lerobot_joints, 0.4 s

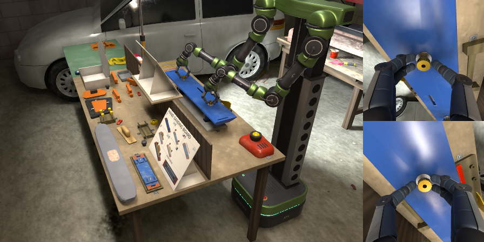R joints 52 21 93 15 -80 153, 440 -644 144, -7 -1 -100, -92 40 6, 29, tips 0 -24 145, 12 22 146, -12 23 146. L joints -50 19 95 -11 -77 -153, 442 -204 143, -8 -8 -99, 91 -42 -4, 32, tips 0 26 145, 12 -23 147, -12 -24 147. Torso joints 687. Base. Camera 1340 1359 1154, -34 -77 -54, -91 41 -1
{"right_j1.pos": 51.7, "right_j2.pos": 20.8, "right_j3.pos": 92.9, "right_j4.pos": 15.2, "right_j5.pos": -80.0, "right_j6.pos": 152.7, "right_grip.pos": 23, "right_thumb_x.pos": 0.0, "right_thumb_y.pos": -23.6, "right_thumb_z.pos": 144.9, "right_index_x.pos": 11.5, "right_index_y.pos": 22.1, "right_index_z.pos": 146.3, "right_middle_x.pos": -11.5, "right_middle_y.pos": 23.2, "right_middle_z.pos": 146.4, "left_j1.pos": -50.2, "left_j2.pos": 19.2, "left_j3.pos": 94.5, "left_j4.pos": -11.3, "left_j5.pos": -76.8, "left_j6.pos": -153.1, "left_grip.pos": 26, "left_thumb_x.pos": 0.0, "left_thumb_y.pos": 25.9, "left_thumb_z.pos": 145.5, "left_index_x.pos": 11.5, "left_index_y.pos": -23.3, "left_index_z.pos": 146.5, "left_middle_x.pos": -11.5, "left_middle_y.pos": -23.8, "left_middle_z.pos": 146.7, "t1.pos": 687.4, "forward.pos": 0.0, "left.pos": 0.0, "turn_left.pos": 0.0}

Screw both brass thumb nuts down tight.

{"right_j1.pos": 52.8, "right_j2.pos": 19.4, "right_j3.pos": 94.8, "right_j4.pos": 17.5, "right_j5.pos": -79.5, "right_j6.pos": 152.4, "right_grip.pos": 25, "right_thumb_x.pos": 0.0, "right_thumb_y.pos": -25.3, "right_thumb_z.pos": 144.9, "right_index_x.pos": 11.5, "right_index_y.pos": 23.7, "right_index_z.pos": 146.3, "right_middle_x.pos": -11.5, "right_middle_y.pos": 24.2, "right_middle_z.pos": 146.4, "left_j1.pos": -52.1, "left_j2.pos": 19.3, "left_j3.pos": 94.7, "left_j4.pos": -15.2, "left_j5.pos": -77.9, "left_j6.pos": -153.0, "left_grip.pos": 26, "left_thumb_x.pos": 0.0, "left_thumb_y.pos": 25.4, "left_thumb_z.pos": 145.4, "left_index_x.pos": 11.5, "left_index_y.pos": -23.8, "left_index_z.pos": 146.5, "left_middle_x.pos": -11.5, "left_middle_y.pos": -24.3, "left_middle_z.pos": 146.6, "t1.pos": 687.4, "forward.pos": 0.0, "left.pos": 0.1, "turn_left.pos": 0.0}
